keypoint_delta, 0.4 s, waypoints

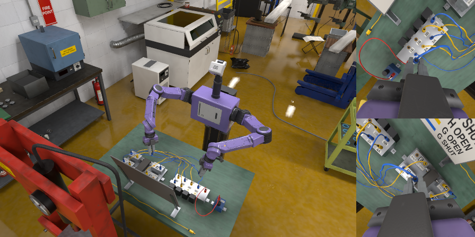R -155 1180 1044, 5 95 -32, -89 -10 -44, 15. L 173 1201 893, -30 95 -11, -4 11 99, 15. Base. Camera 2244, 1 64 77, 100 -2 0

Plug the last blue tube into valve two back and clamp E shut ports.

R494574448515466437539472454 L468576479436466485440472514 B500500500
